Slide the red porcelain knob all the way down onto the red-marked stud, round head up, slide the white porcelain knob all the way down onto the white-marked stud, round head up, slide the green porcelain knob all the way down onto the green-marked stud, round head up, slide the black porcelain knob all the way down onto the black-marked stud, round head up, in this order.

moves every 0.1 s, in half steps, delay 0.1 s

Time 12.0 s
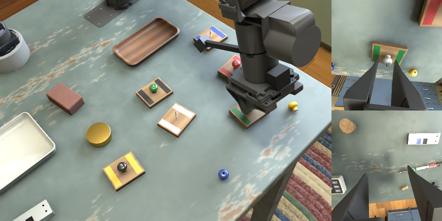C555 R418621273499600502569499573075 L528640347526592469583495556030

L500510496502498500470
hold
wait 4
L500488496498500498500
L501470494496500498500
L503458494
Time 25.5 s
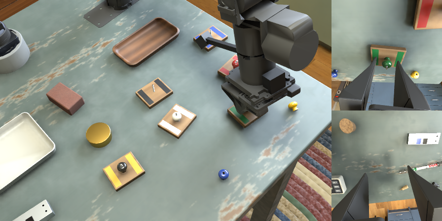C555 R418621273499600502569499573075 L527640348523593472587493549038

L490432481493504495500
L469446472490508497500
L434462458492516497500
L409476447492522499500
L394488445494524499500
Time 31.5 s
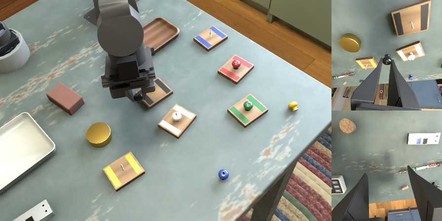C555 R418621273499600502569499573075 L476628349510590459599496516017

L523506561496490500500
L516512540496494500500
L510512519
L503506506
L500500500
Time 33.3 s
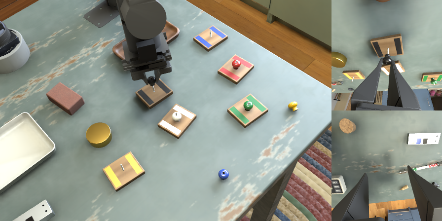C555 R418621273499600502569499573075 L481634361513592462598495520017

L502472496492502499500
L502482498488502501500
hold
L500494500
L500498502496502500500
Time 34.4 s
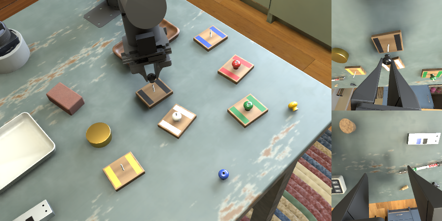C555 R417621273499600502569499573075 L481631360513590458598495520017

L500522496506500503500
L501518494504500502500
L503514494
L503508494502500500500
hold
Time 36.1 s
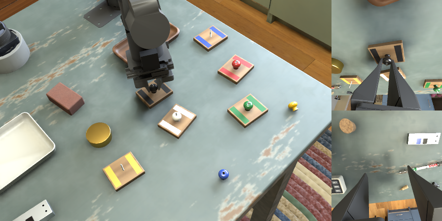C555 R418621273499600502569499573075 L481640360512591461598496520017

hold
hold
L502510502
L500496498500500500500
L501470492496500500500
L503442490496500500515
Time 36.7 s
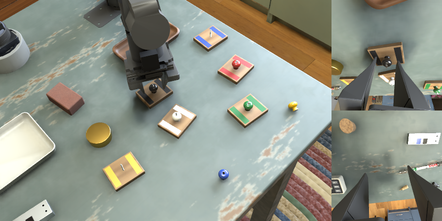C555 R418621273499600502569499573075 L480640361512592462598496520038

L503420490
L503408494492500497531
L501406506
L496414514
L492428521
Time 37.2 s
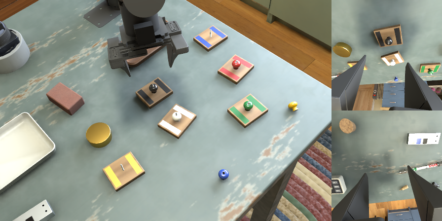C555 R418621273499600502569499573075 L481623361512591460598496520075

L494448519
L497468512
L500480502
hold
hold
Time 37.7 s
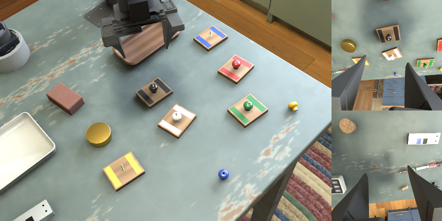C555 R418621273499600502569499573075 L480617364512591461598496520075

hold
hold
hold
hold
hold
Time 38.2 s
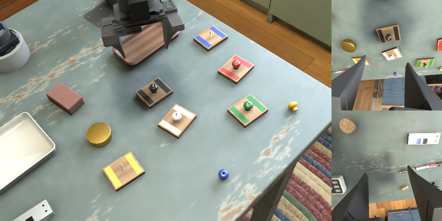C555 R418621273499600502569499573075 L480617364512591461598496520075

hold
hold
hold
hold
hold
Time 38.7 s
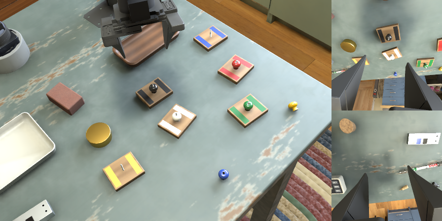C555 R418621273499600502569499573075 L480617364512591461598496520075

done
